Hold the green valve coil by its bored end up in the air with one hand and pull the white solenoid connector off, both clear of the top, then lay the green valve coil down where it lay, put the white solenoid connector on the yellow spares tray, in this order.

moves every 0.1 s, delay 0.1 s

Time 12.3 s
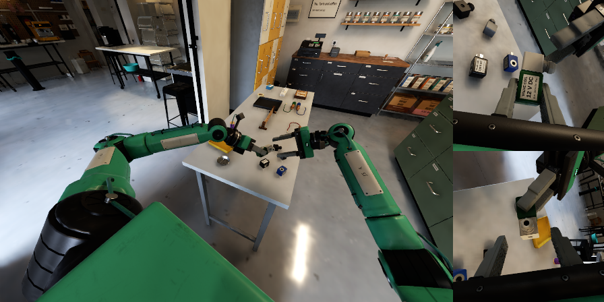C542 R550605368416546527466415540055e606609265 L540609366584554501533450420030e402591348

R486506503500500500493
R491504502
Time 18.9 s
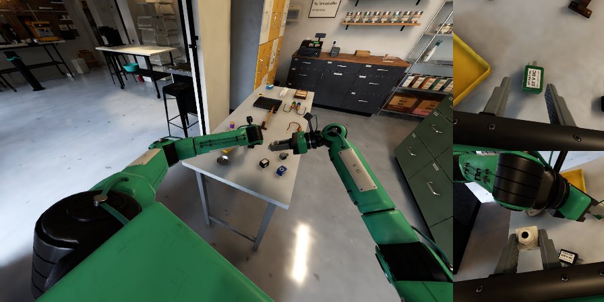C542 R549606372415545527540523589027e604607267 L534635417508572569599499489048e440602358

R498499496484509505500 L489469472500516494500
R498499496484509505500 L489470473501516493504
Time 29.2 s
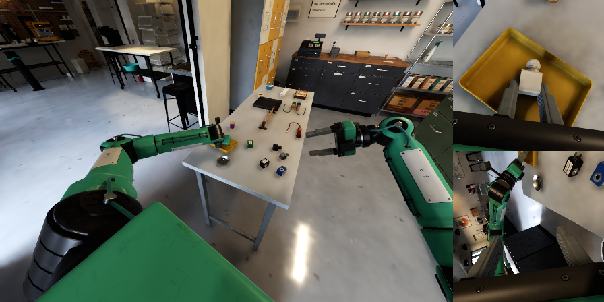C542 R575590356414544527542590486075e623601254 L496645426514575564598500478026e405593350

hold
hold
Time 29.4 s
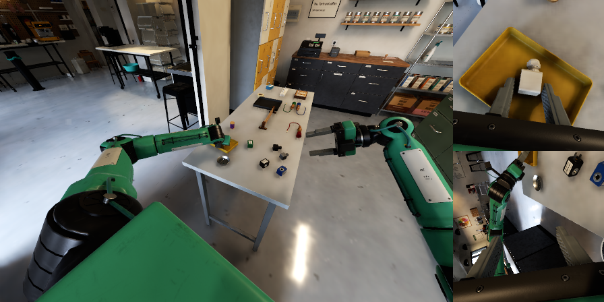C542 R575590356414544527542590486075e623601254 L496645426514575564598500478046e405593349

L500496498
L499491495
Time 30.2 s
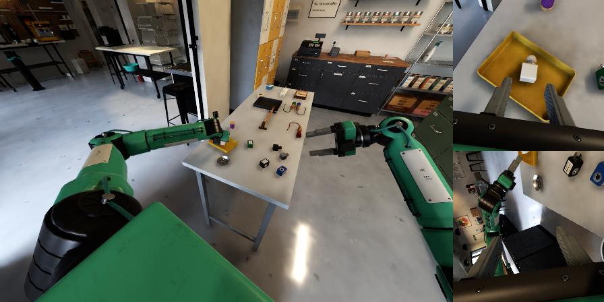C542 R575590356414544527542590486075e623601254 L494630417514575564598500478046e399587348

L497463479500500501528
L497473485
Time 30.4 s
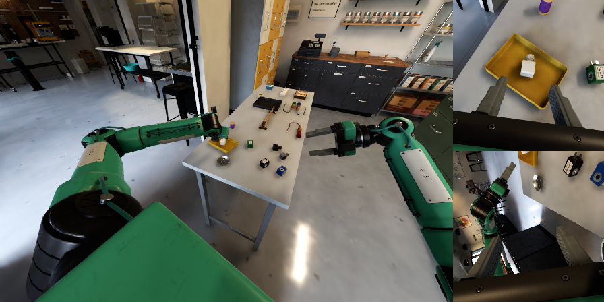C542 R575590356414544527542590486075e623601254 L494621412514575565598500478065e397583348

L498484491
L499493495
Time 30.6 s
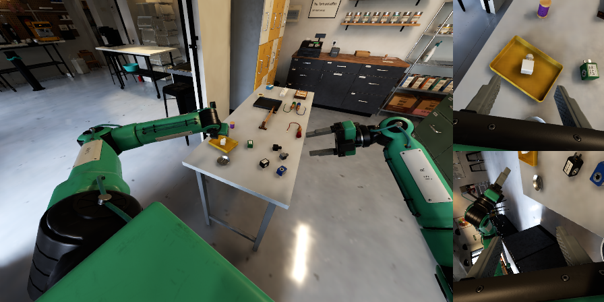C542 R575590356414544527542590486075e623601254 L493615409514575565598501478075e396581347

L500497498
hold
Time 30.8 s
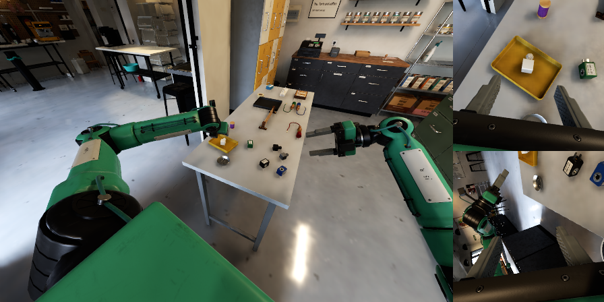C542 R575590356414544527542590486075e623601254 L493614408514575564598501478075e396581347

hold
hold
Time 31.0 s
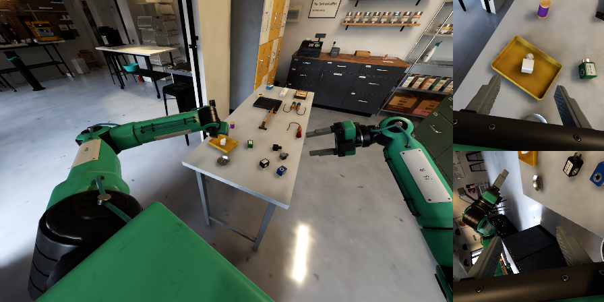C542 R575590356414544527542590486075e623601254 L493614408514575564598501478075e396581347

hold
hold
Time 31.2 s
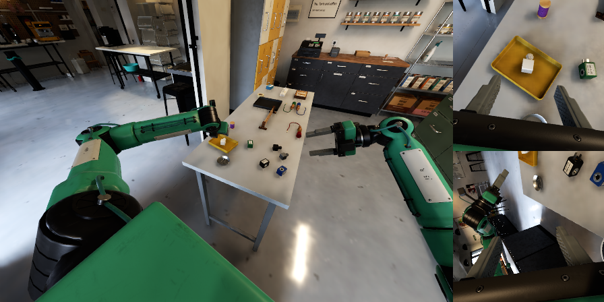C542 R575590356414544527542590486075e623601254 L493614408514575564598501478075e396581347

hold
hold
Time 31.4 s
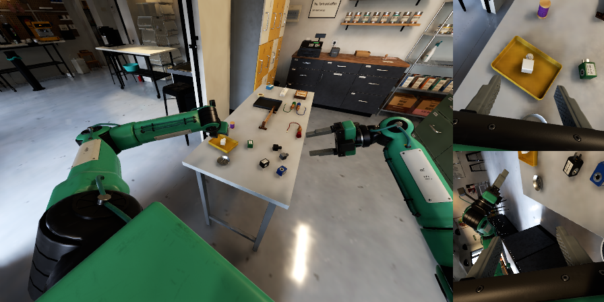C542 R575590356414544527542590486075e623601254 L493614408514575564598501478075e396581347

hold
hold
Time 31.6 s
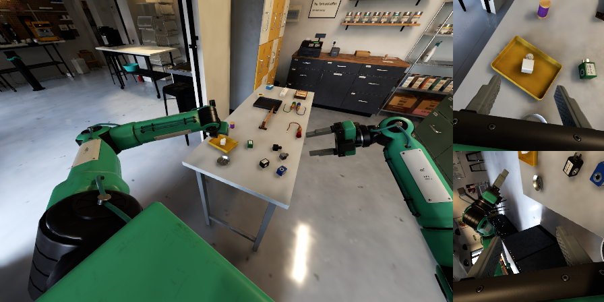C542 R575590356414544527542590486075e623601254 L493614408514575564598501478075e396581347

done
